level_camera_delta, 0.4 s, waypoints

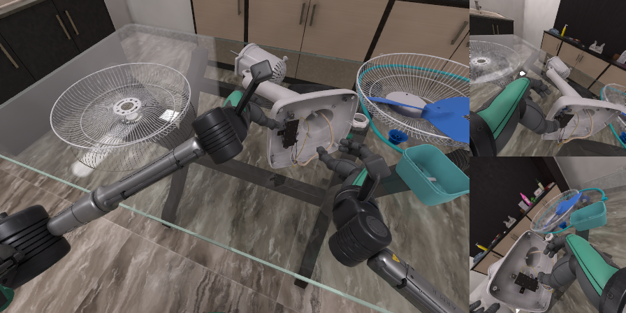R 199 387 333, -32 29 90, 95 11 30, 40, tips 15 19 124, 23 74 125, 6 74 125, -10 40 66, -21 39 60. L 58 353 407, 68 62 39, 50 -1 -87, 61, tips 15 -9 125, 24 -85 125, 6 -85 125, -10 -40 66, -22 -39 59. Camera 542, -2 77 63, 100 2 0

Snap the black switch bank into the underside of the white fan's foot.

R500500500500500500499t500500500i500500500m500500500r500500500l501500499 L474476484500500500501t500500500i500500500m500500500l500499500
